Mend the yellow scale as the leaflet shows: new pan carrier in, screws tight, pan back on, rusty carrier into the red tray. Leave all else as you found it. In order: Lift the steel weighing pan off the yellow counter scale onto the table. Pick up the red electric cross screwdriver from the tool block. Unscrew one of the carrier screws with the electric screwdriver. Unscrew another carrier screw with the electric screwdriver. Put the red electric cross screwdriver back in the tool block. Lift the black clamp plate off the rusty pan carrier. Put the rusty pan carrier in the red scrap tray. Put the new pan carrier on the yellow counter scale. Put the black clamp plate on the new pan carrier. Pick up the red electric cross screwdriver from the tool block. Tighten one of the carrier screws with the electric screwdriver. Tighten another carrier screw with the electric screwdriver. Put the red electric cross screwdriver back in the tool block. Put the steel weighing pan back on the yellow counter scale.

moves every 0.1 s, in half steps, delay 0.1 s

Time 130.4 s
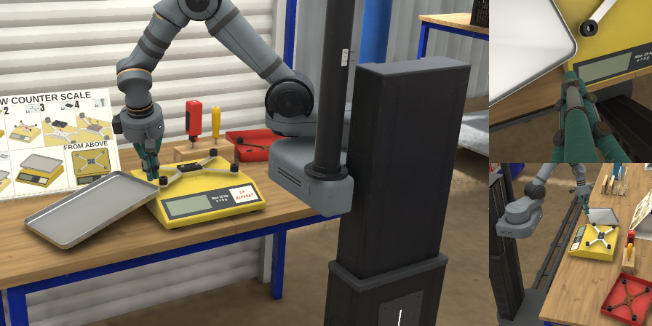C522 R442655611507595530549470582002e476540584

Re522522498
Re522522500
Re520524499
Re520526499
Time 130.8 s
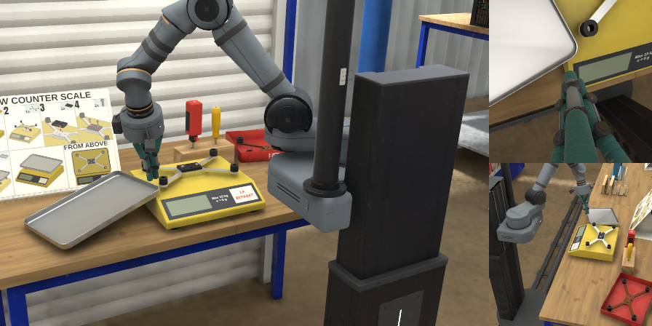C522 R442655611507595530549470582002e481545583

Re520526499
Re518526498
R499502502e516526498
Re513524499
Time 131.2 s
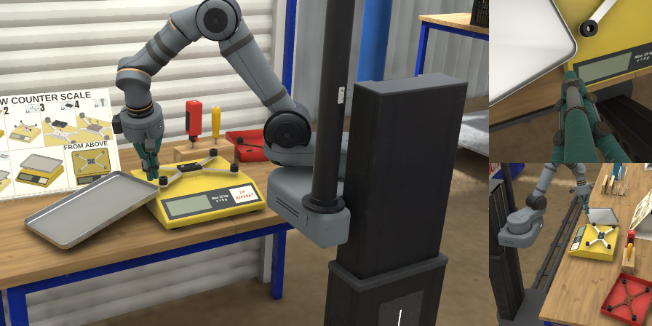C522 R442655611507595530549470582002e485550583

Re511518500
Re507514498
R500502500e505512498
Re504508500
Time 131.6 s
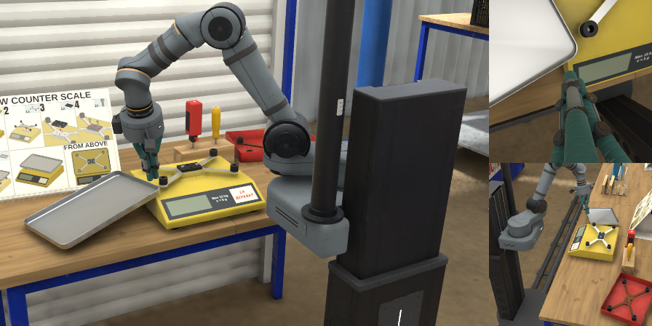C522 R442655612507595530549470582002e488555583

hold
hold
R485508488498494499538
R467518474498488499500
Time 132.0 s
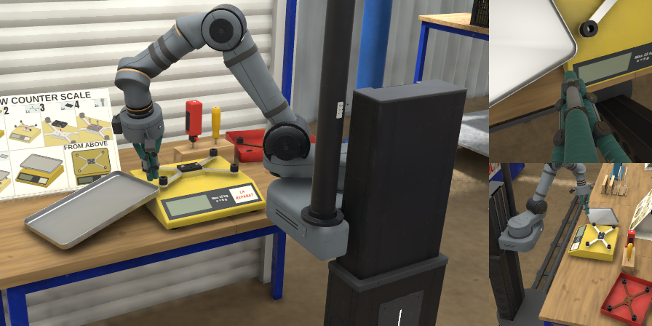C522 R442655611507595530548470582002e488556583

R447526460496480499500
R435532452496474500500
R435532452496474500500
R442528456496476500500
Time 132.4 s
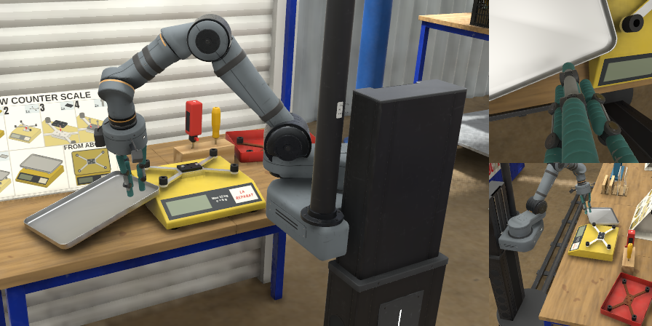C522 R430661602503596529534472590028e481561580

R455520468496482500500
R469514480497488501500
R486508491
R497502497499498502500
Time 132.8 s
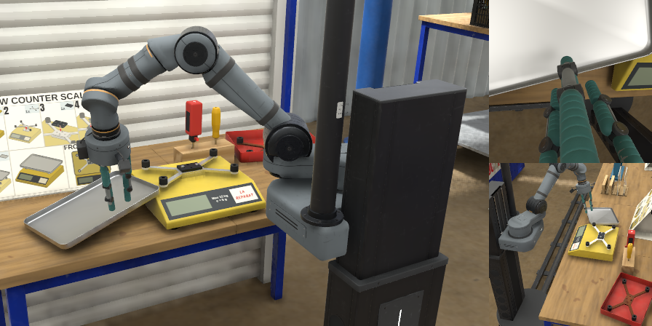C522 R422666596501596527523474594040e474567577

hold
hold
hold
hold
R499500502
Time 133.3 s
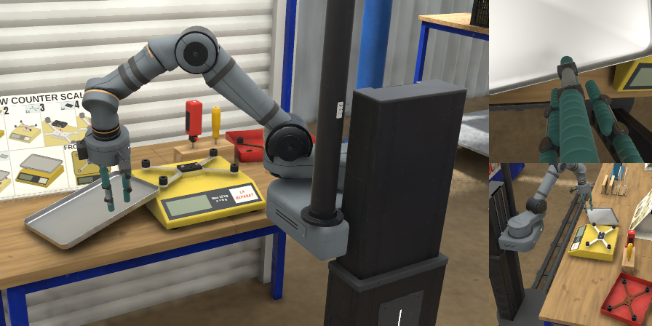C522 R422666596500596527523474594040e474567577

hold
R497500501
hold
hold
hold
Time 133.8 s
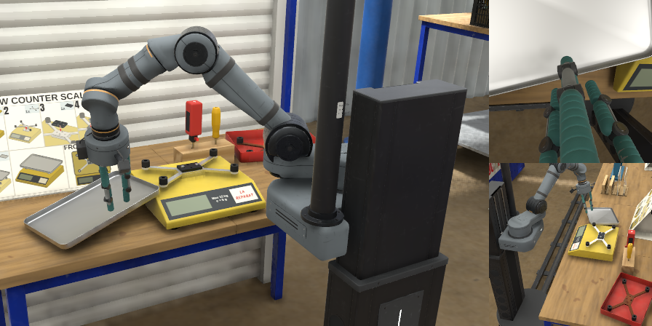C522 R421666596500596527523474594040e474567577

R501510498
R500520494499500497500
R498528489
R498532489498498499500
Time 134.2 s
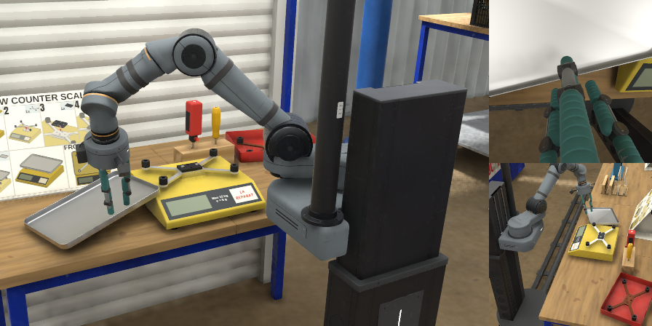C522 R421668595501596526523474594040e473568577

R500532494498498499500
R504530500
R505526504
R505522504
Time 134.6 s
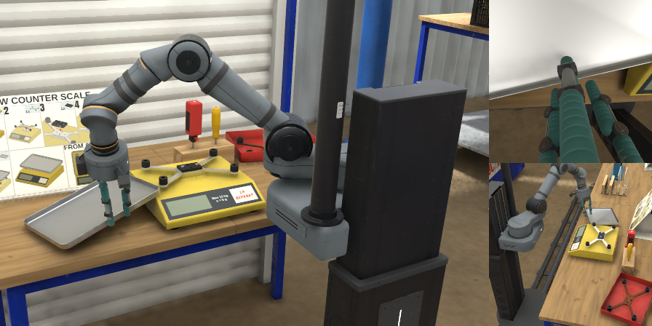C522 R421675594501597526522475594040e470571576

R504512501
hold
hold
R500500500500500500460
hold
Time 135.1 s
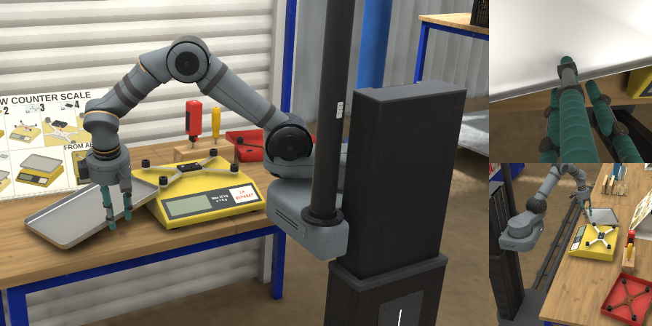C522 R422677594501597525522475594040e469572576

R498502499
hold
hold
R500500500
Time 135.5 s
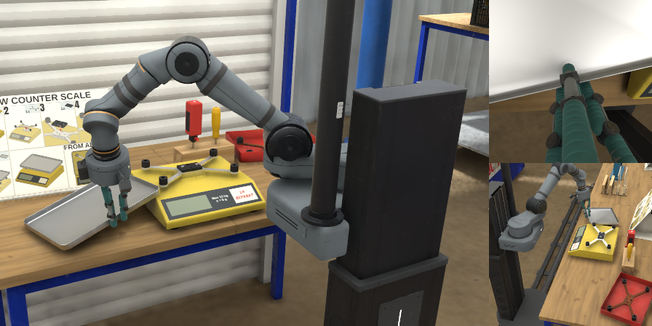C522 R422678594501597526522475594017e469572576

hold
hold
hold
hold
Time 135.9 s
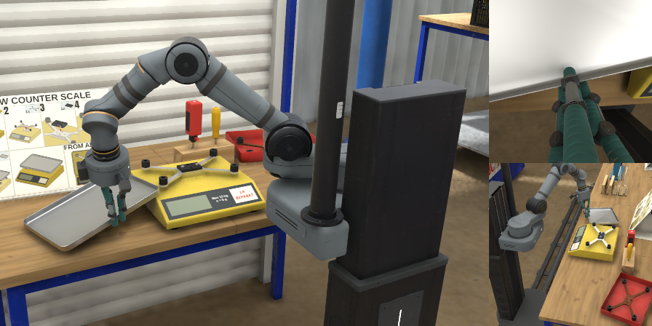C522 R422678594502597525522475594012e469573576

hold
R500500500
hold
hold
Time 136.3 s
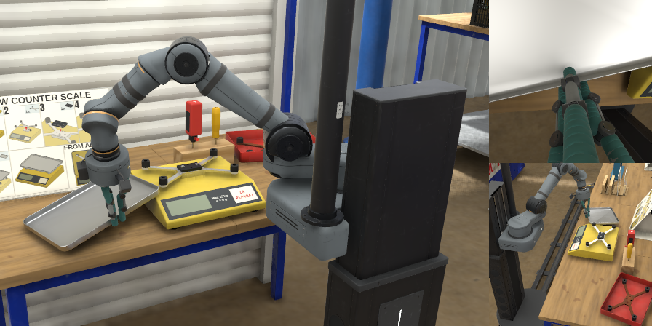C522 R422678594502597525522475594011e469573576

hold
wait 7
R500492500499502502500
R498488499499502504500
R497486501
